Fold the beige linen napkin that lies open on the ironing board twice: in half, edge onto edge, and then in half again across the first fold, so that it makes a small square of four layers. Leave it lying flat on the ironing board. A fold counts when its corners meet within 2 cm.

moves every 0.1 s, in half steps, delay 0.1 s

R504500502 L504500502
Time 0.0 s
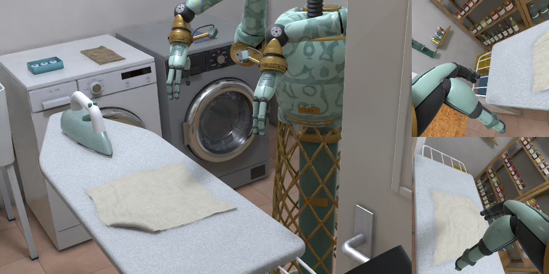C525 R476631603500600500469500405080t513490603i518589604m503590605e531567626 L525635551500600500531500595081t513510603i518411604m503411605e589586576

R502502501
R497508496502496501500
R491518488504492505500e476500494
R485532478508488507500e463500493
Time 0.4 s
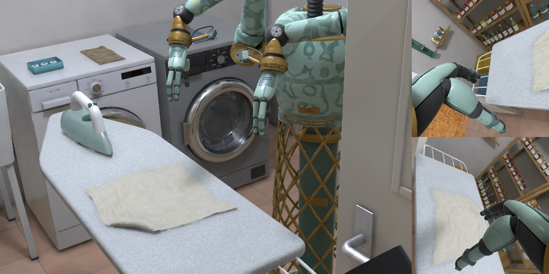C525 R476633602499600501471501404080t513490603i518589604m503590605e529567626 L525635551500600500531500595081t513510603i518411604m503411605e589587576

R479544468510484508500e448502490
R477556458509480509500e436506488
R480564446506476510500e424512488
R485568435501476510500e416518491
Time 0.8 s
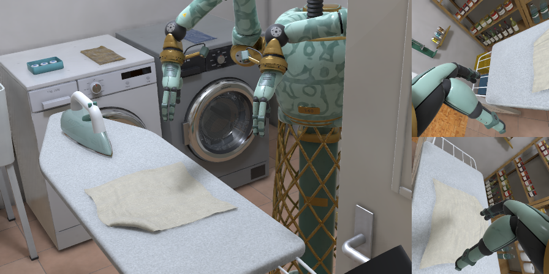C525 R470644594493599508484507401080t513490603i518589604m503590605e519567624 L525636551500600500531500595081t513510603i518411604m503411605e589587576

R495570426497478510500e411526492
R502566421492480510500e406536497
R506554419489486508500e405546503
R506540421487494507500e408554509
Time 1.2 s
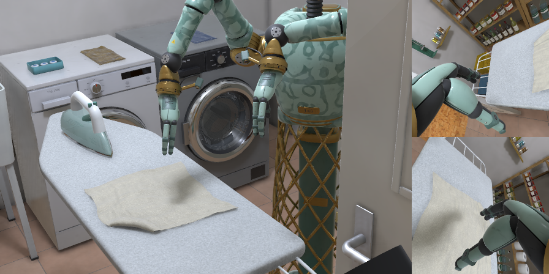C525 R468659577486599504500504400080t513490603i518589604m503590605e501572623 L525636551500600500531500595081t513510603i518411604m503411605e589586576

R502526430486504504500e413560514
R494512444489510499500e420564520
R485502460491516495500e429566525
R476494478495520493500e439566528
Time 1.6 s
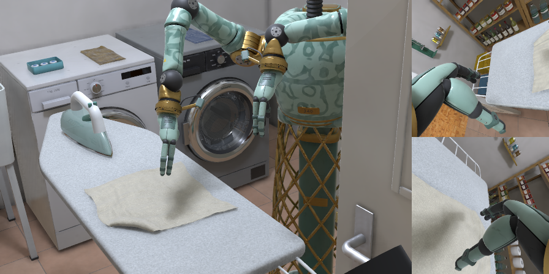C525 R467664562485599497496497400080t513490603i518589604m503590605e482584627 L525635551500600500531500595081t513510603i518411604m503411605e590586576

R469490494499520490500e451562530
R468490508500520488500e463556530
R468490517500518487500e471550528
R472492521502514488500e479540522
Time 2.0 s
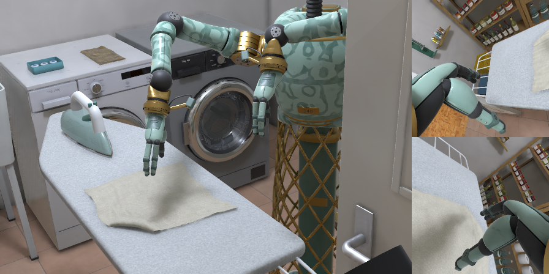C525 R459662561493600498480497402080t513490603i518589604m503590605e472596635 L525636551500600500531500595081t513510603i518411604m503411605e590586576

R480494521503510490500e487530516
R489496517501508494500e492520510
R497498510e496512503
hold
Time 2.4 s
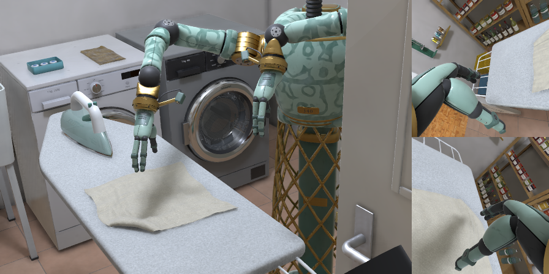C525 R455661564500600500473500404080t513490603i518589604m503590605e468603640 L525635551500600500531500595081t513510603i518411604m503411605e590586576

hold
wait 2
R504498505
R508498507
hold
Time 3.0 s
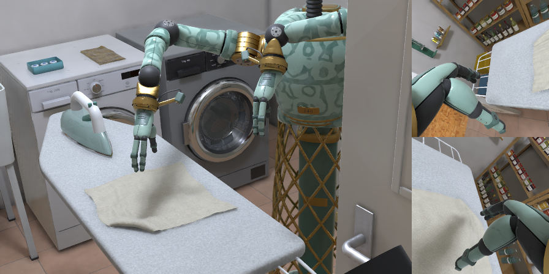C525 R455661564500600500473500404080t513490603i518589604m503590605e468603640 L525635551500600500531500595081t513510603i518411604m503411605e590586576

R507498504
hold
hold
R492504507500516500500t500503501i500497501m500497500 L490514501499500506500t500497501i500503501m500503500
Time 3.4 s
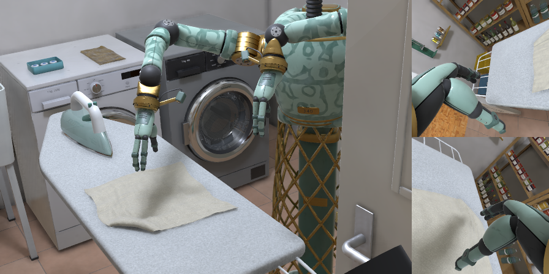C525 R455661565500600500473500404080t513490603i518589604m503590605e468603641 L525635551500600500531500595081t513510603i518411604m503411605e590586576

R478510511500530500500t500511501i500489501m500488500 L478528502500498512500t500489501i500511501m500512500
R471514511500534500500t500512501i500489501m500488500 L471534503501498514500t500488501i500511501m500512500
R471514511500534500500t500512500i500488500m500488500 L471534503501498514500t500487500i500512500m500512500
R473514512500534500500t500510500i500490500m500488500 L473534503500498513500t500490500i500510500m500512500
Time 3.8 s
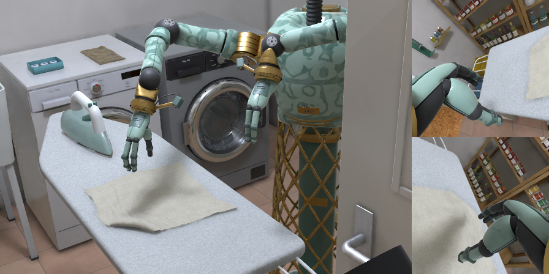C525 R450663566500600500453500412066t513500605i518578606m503579605e468602640 L519641551492600500530502595066t513500605i518422606m504421605e587589575

R473512512502534501500t500511500i500489500m500488500 L474534502500498513500t500488500i500511500m500512500
R474512513501534503500t500505500i500499500m500499500 L474534502501498514500t500488500i500511500m500512500
R475514512499534502500t501515498i500493499m500497499 L474534502501500514500t500494500i500501500m500501500
R474514511500536500500t500504500i500496500m500496500 L476534503500500513500t501485498i500508499m500504499
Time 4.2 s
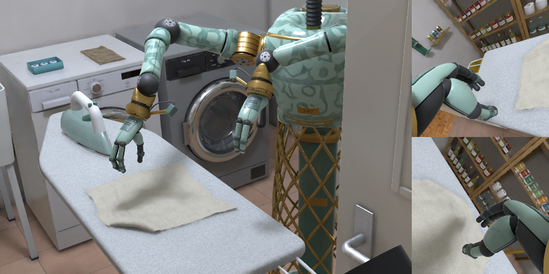C525 R443667568500600500432500427047t513510605i518570606m503570605e469601637 L512649551482598501528504596039t513487605i518434606m504435605e583594575

R473514512500536500500m500495500e502510476 L476536503500498513500t500501500i500502500m500501500
R474514513500534500500t500503500i500497500m500499500 L476538503501498514500t501490498i500510498m500506499
R474514513500534500500t500499500i500499500m500499500 L477538504501498514500t499504500i500501500m500502500
R475514512501534503500m500499500 L480536503500498513500i500499500
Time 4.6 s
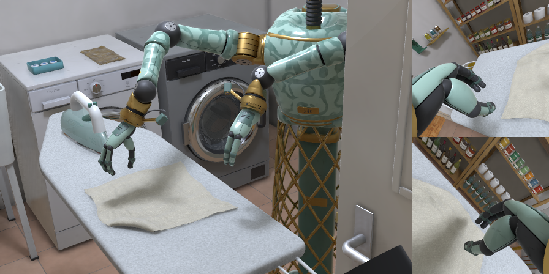C525 R436670570501600500415501448036t513516604i518564605m503566605e469603634 L505657551472596501526507596028t513480604i518440605m504438605e579600574

R477514513501534503500 L480538503500498513500
R476516514500534500500 L481540501501498514500
R476516514500534500500 L482540504500498513500
R476516514500534500500 L484540505500500509500e479550505
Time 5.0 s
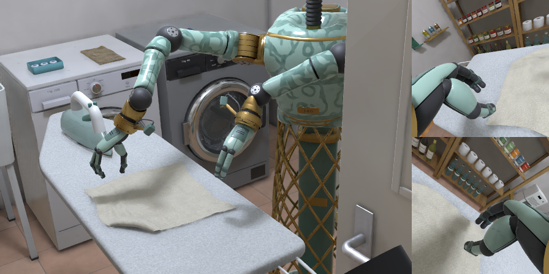C525 R429674573500600500404500472037t513514604i518564605m504565605e471604628 L500666551463593501524509597033t512484604i518438605m504438605e575607575

R475516516500534500500 L485540503500500504500e484558505
R476516514499534502500 L486542504e484560509
R476516514501534503500 L489540503
R476516514502534501500 L492536502
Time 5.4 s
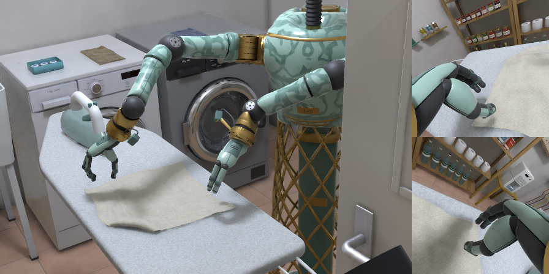C525 R423678575500600500400500498037t513514604i518564605m504565605e472608622 L495675551460592501524509597033t512484604i518438605m504438605e572617575

R481514514500530500500 L494530503e486546517
R492508511499518502500 L498516504
R502500508499506502500
L507498504499500502500
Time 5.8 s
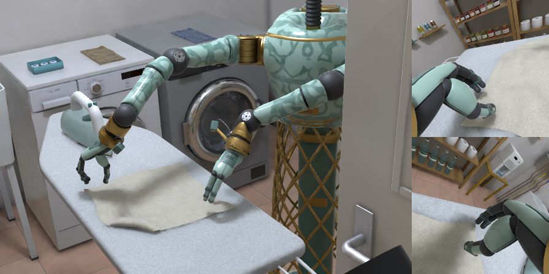C525 R418681576500600500401500516037t513514604i518564605m504565605e474616616 L493681551460592501524509597033t512484604i518438605m504438605e570625578

R508496507500500500500
hold
hold
hold
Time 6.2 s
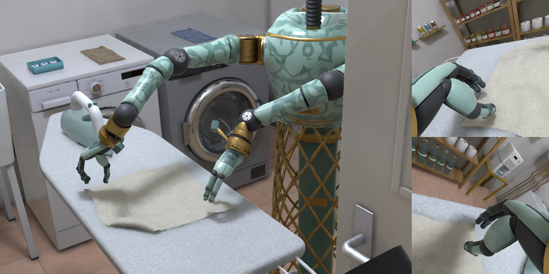C525 R418681576500600500401500516037t513514604i518564605m504565605e474616616 L493681551460592500523510597033t512484604i518438605m504438605e570625578

hold
R508496507 L509498505
R510496508 L512498507
R511496508 L511498506
hold
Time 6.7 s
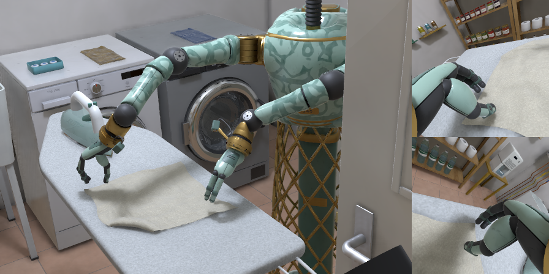C525 R419681577500600500401500516037t513514604i518564605m504565605e474616616 L493681552460591500523510597033t512484604i518438605m504438605e571624577

hold
hold
R507500504 L505502503
R508506502 L505506503
R510508503499500502500 L505508503
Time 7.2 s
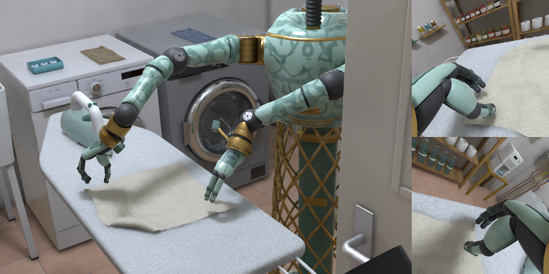C525 R419681577500600500401500516037t513514604i518564605m504565605e474615616 L493681552460592500523510597033t512484604i518438605m504438605e570624577

R509508505 L505508503
R509508505 L505508503
R509508505 L505510503
R506508506 L505510503e495522509
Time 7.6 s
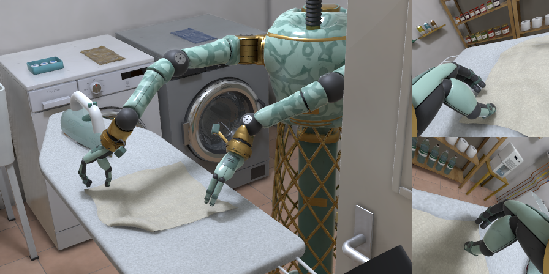C525 R419684576500600500401500516037t513514604i518564605m504565605e475617615 L493683552460592500523510597033t512484604i518438605m504438605e570626578

R506508506 L505506503e501522507
R509508505 L507504504
R509508505
R508508507
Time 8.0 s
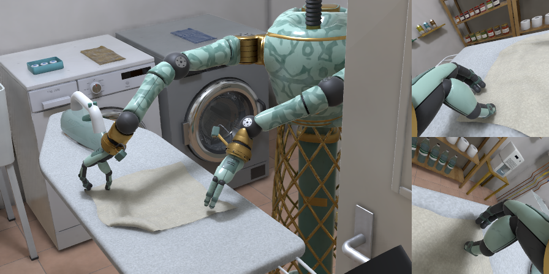C525 R419686576500600500401500516037t513514604i518564605m504565605e475619614 L493685552460592500523510597033t512484604i518438605m504438605e570629578

R508508507
R508508507
R508508507 L505498503502500501500
R508498507i500501500 L505498503500500500500
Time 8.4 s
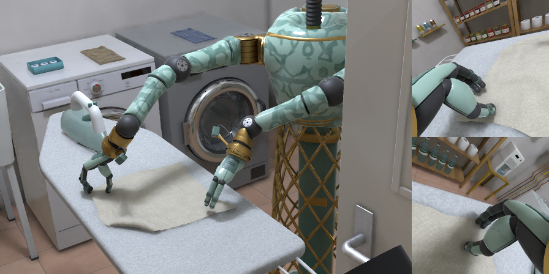C525 R419688576500600500401500516037t513514604i518564605m504564605e475621614 L493685552460591501523510597033t512484604i518438605m504438605e570629578

L505500503
hold
hold
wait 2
L505500503
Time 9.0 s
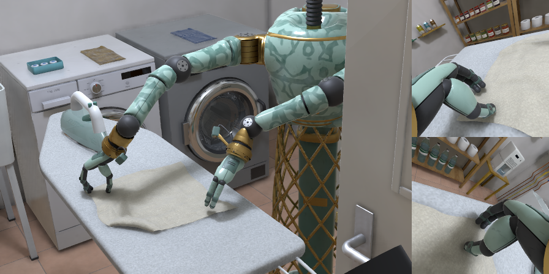C525 R419688576500600500401500516037t513514604i518564605m504564605e475621614 L493685552460592500523510597033t512484604i518438605m504438605e570629579

L504508502
L504516502
Ri500502500 L504514505
Rm500501501 L505502503
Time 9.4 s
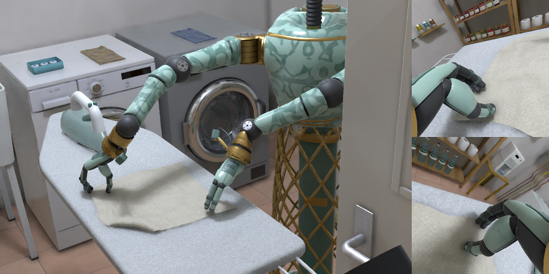C525 R419688576500600500401500516037t513514604i518564605m504564605e475621614 L493687551460592500524510597033t512484604i518438605m504438605e569630580

hold
L505500503
Ri500500501 L504504505
Ri500499500
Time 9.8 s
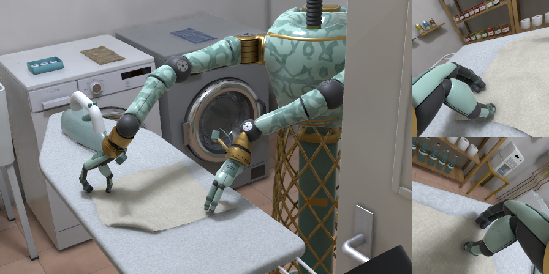C525 R419688576500600500401500516038t513514604i518566605m504564605e475621614 L493687551460592500524510597033t512484604i518438605m504438605e569631580

R506498506 L505504503t501500501
hold
Lt500501501
hold
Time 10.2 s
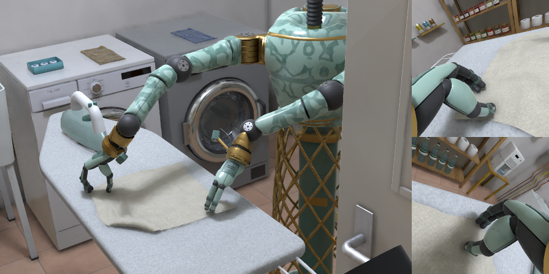C525 R419688577500600500401500516038t513514604i518564605m504565606e475621614 L493687552460592501524510597032t513483604i518438605m504438605e570632580

Rm500501499
R505502503501500503500
R505506503502500505500 L503506504
R505508503500500504500m499500500 Lt500502500
Rm500499500
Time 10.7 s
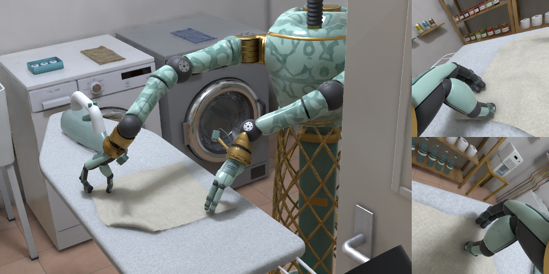C525 R419688576498600500401498516038t513514604i518564605m504565605e476622613 L493687552460592501524510597032t513483605i518438605m504438605e570633580

R503510504
hold
Lt498504500
Rt500498501 L499506502t498504501
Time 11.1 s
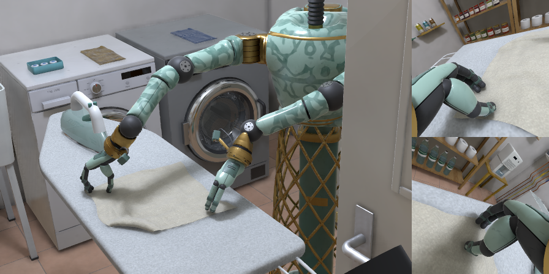C525 R420688576498600500401498516037t513515604i518564605m504565605e476622613 L493688552460592501523510597032t514482604i518438605m504438605e569633581

hold
Lt498505501
Rt500501501i500497500m500497500
R503508504t500504500i500495500m500496500
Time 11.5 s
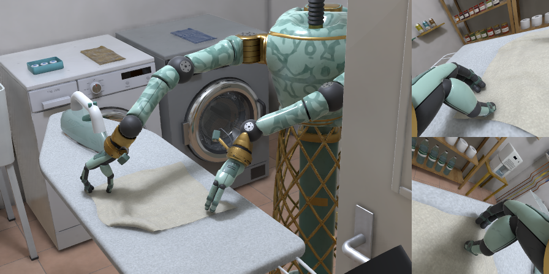C525 R420688576498600500401498516036t513515604i518564605m504565605e476622613 L493687552460592501524510597032t513482605i518438605m504438605e569634581

Rm500496500
Rt499504500i500495500m500496500 Lt497506500
Ri500495500m500496500
Rt500504500i500495500m500496500
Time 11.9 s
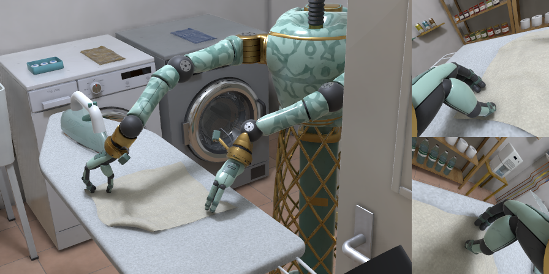C525 R420688576498600500401498516029t513517605i518559605m504560605e476622613 L493687552460591501524510597032t514483604i518438605m504438605e569634581

R500506504t500505500i500495500m500496500
Rt500506500i500495500m500496500
Ri500495500m500496500 Lt496506501
Rt500507499i500495500m500496500 L501506503
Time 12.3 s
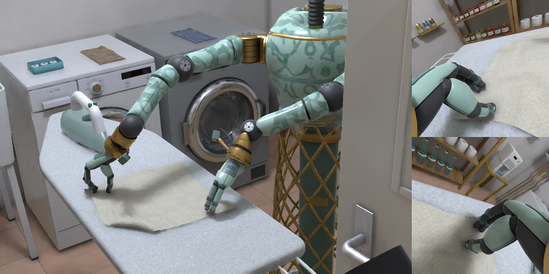C525 R420688576498600500401498516023t513518605i518553605m504555605e476621613 L493688552460591501524510597033t513483604i518438605m504438605e569634581

Rt500508499i500495500m500496500
Rt500504499i500495500m500496500
Ri500495500m500496500 Lt496507500
Ri500494500m500496500
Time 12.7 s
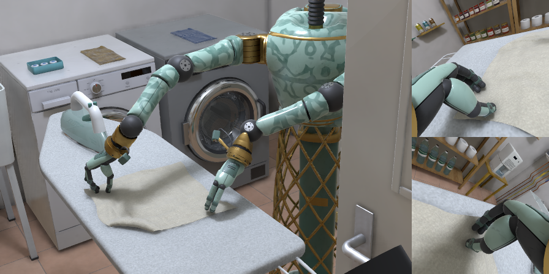C525 R420688576498600500401498516016t513519605i518547606m504550605e476621613 L493687551460591501524510597033t513483605i518438605m504438605e569634581

Ri500494499m500496500
R500504504t500503500i500494499m500495500
Ri500495498m500495500
R500506504i500497499m500495500
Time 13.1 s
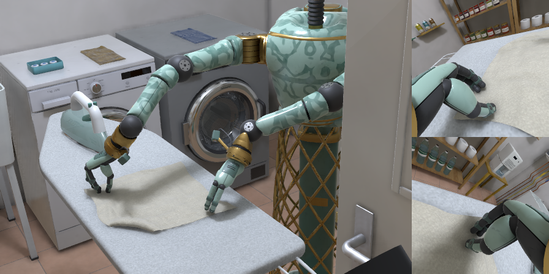C525 R420688576498600500401498516011t513518605i518540605m504545605e476621613 L493687551460591501524510597033t513484604i518438605m504438605e569634581

Rm500495500
Rm500495500
Rt501515497i499497499m500498498
Rt502527492i498490495m500495496
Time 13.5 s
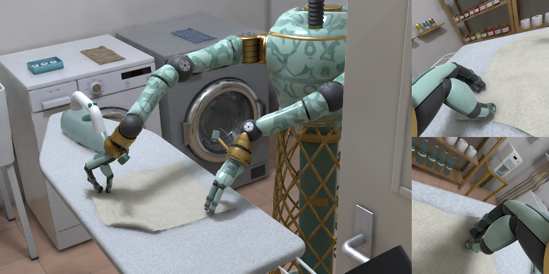C525 R420688576498600500401498516008t513518605i518538604m504539605e476621613 L493687551460591501524510597033t513483604i518438605m504438605e569634581

R500504504t504537485i498483490m501492494
Ri498484491m501492496
R503504504t504525488i497484490m501493497
Rt505523489i497483490
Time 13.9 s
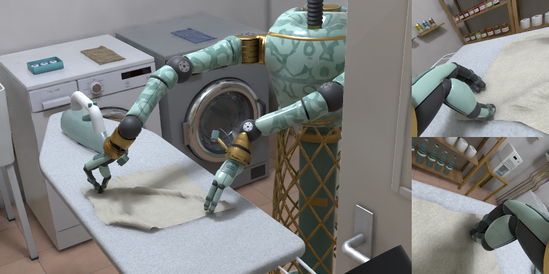C525 R419688577497600500401497516000t511534602i517536603m503536603e476622613 L493687551460592501524509597034t512484604i518438605m504438605e569633581

R505504503t506523488i497483489m501492496 L504506505
hold
Rt506523488i497484490
R506506501m501492496 Lt498507501
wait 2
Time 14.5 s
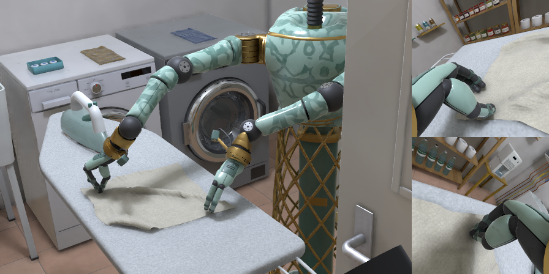C525 R419688577497600500401497516000t511536602i517535603m504536603e476622613 L493687552460592501524510597033t512483604i518438605m504438605e569634581

R505508503
Rt505523488
hold
Lt498507500
R505508503500500500500
R507506504 Le503522506
R509494505
R512478507
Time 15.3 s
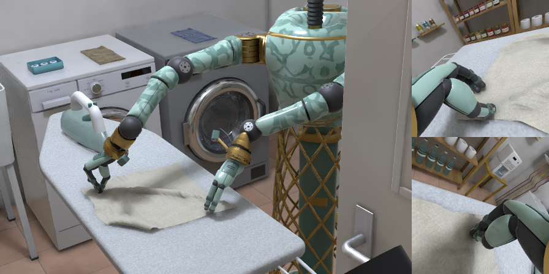C525 R419688577497600500401497516000t511536602i517535603m504536603e476622613 L493687551460592501524510597034t512484605i518438605m504438605e570635581

R518460510
R521454512 L504506505
R517470511 L506504506
R510488508t506523487i498487492m501495495
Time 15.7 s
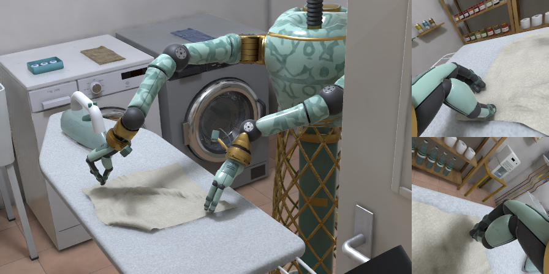C525 R422682578497600500401497516000t511536602i517535603m503536604e474612616 L493687551460592501524509597034t512485604i518438605m504438605e570636580

Lt498505500
Rt505521489i498488493m501496496
Rt503513494i500493496m500498498 L504506505
Rt502505498i501498499m500501500
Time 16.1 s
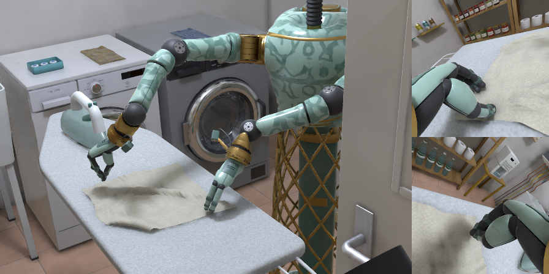C525 R422680578497600500401497516000t511538601i517536603m503538603e474610617 L493687551460592501524509597034t512485604i518438605m504438605e571636580

R504500502t501496501i502503502m500503502 L504504505t499504501
R500500500t502494501i504504502m500502502
R502500501m500502501
L504506505
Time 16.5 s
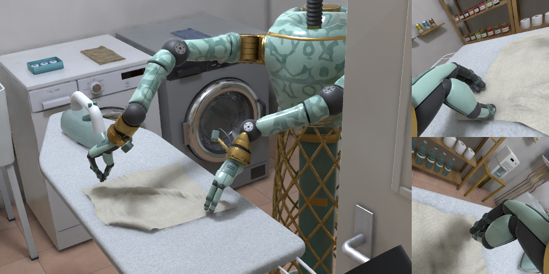C525 R422680578497600500401497516000t511535602i519540605m502541605e474611617 L493687551460592501524509597034t512484605i518438605m504438605e571636580

Rt501502499i500497499m501499499
Rt502515494i498490495m501495497
R501500503t502514495i498491496m501496498 Lt499504500
R499500502t501498500i499505501m500509501
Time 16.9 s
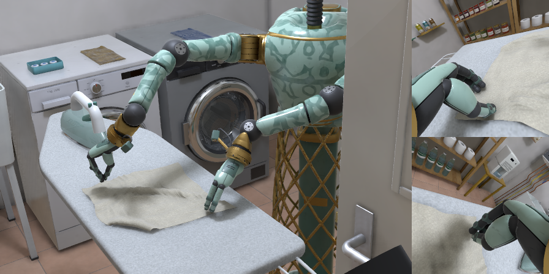C525 R422680578497600500401497516000t511536601i520536603m503540605e474611617 L493687552460592501524509597034t513484605i518438605m504438605e571636580

R497502501501502498500t501477503i500524504m499523502
R497502501499504497500t501470504i499533503m499526502
R497502501t500475502i500524501m501518500 L504504502
R496502503499502497500i499516499m501512499
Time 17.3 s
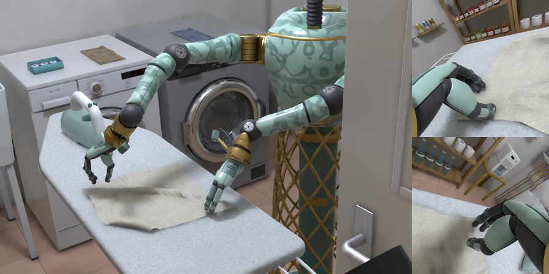C525 R421681577498600500402498518032t512516604i520560607m502562607e474613616 L493687552460592501524509597034t513484604i518438605m504438605e571636580

R498502504t500495500i498507499
R499502502500502500500t501499500i498503499
R499502502 L504506505
R501504503 Lt499503501
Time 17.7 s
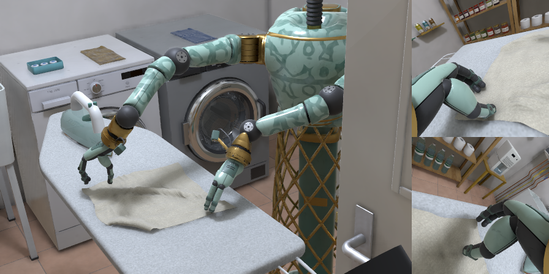C525 R419682577500600500402499519049t512508604i518570606m503570606e475616615 L493687551460592501524509597034t512485604i518438605m504438605e571636580

R501504503
R499504502 Lt499503501
R501506503
R501506503
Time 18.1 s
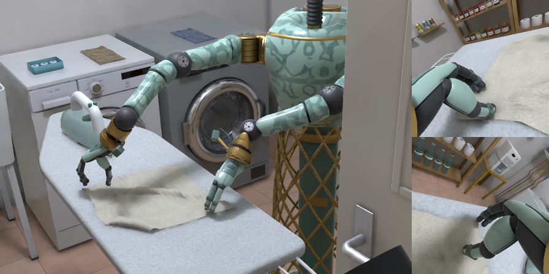C525 R418683577499600500402499519049t512509604i518570605m503571606e475619614 L493687552460592501524509597033t513484605i518438605m504438605e571636580

R501504503
hold
L504504502t499503500
hold
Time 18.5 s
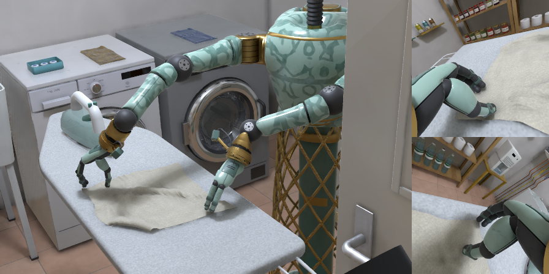C525 R418684577499600500402499519049t512509604i518570605m503571606e476621613 L493687552460592501524509597033t513484605i518438605m504438605e570636580

L503506504
hold
hold
L504504502
hold
